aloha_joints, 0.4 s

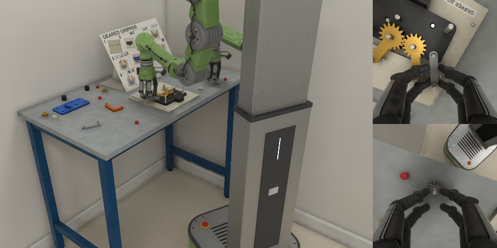R joints -15 -5 36 68 137 123 18, 478 -92 32, 0 0 -100, -70 72 0, 19, tips 19 -18 146, 18 17 147, -18 18 147, -18 -19 146. L joints 15 -6 14 97 131 134 74, 419 284 32, 0 -1 -100, -74 67 -1, 14, tips 19 13 146, 18 -17 146, -18 -15 146, -18 14 146. Torso joints 829. Base. Camera -1126 855 776, 79 -39 -48, -45 -90 -1
[0.260, -0.098, 0.250, 1.689, 2.294, 2.333, 1.285, 0.11, 0.019, 0.013, 0.146, 0.018, -0.017, 0.146, -0.018, -0.015, 0.146, -0.018, 0.014, 0.146, -0.260, -0.087, 0.632, 1.183, 2.400, 2.145, 0.316, 0.15, 0.019, -0.018, 0.146, 0.018, 0.017, 0.147, -0.018, 0.018, 0.147, -0.018, -0.019, 0.146, 0.829, 0.000, 0.000, 0.000]

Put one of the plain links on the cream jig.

[0.258, -0.098, 0.257, 1.689, 2.285, 2.346, 1.279, 0.29, 0.019, 0.026, 0.146, 0.018, -0.031, 0.146, -0.018, -0.029, 0.146, -0.018, 0.028, 0.146, -0.259, -0.082, 0.616, 1.179, 2.413, 2.121, 0.328, 0.03, 0.019, -0.009, 0.147, 0.018, 0.010, 0.147, -0.018, 0.010, 0.147, -0.018, -0.011, 0.147, 0.829, 0.000, 0.000, 0.000]
